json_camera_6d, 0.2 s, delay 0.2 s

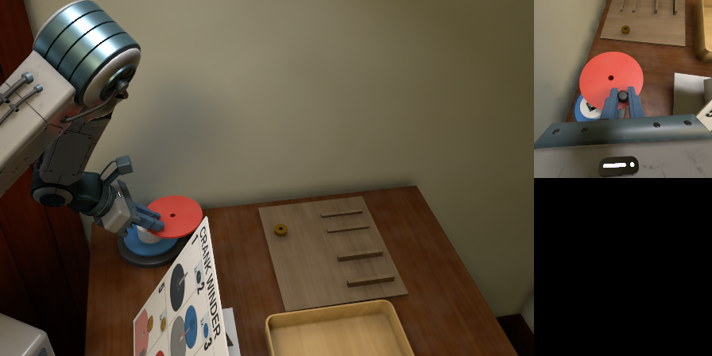R -220 85 1092, 61 36 70, 43 60 -68, 15. Base. Camera 924, 3 -76 -65
{"arm": {"position": [-0.220, 0.085, 1.092], "rotation": [0.665, -0.715, -0.217, 0.426, 0.602, -0.676], "gripper": 0.015}, "base": [0.000, 0.000, 0.000]}

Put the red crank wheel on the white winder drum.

{"arm": {"position": [-0.272, 0.069, 1.118], "rotation": [0.654, -0.724, -0.218, 0.434, 0.596, -0.676], "gripper": 0.000}, "base": [0.000, 0.000, 0.000]}
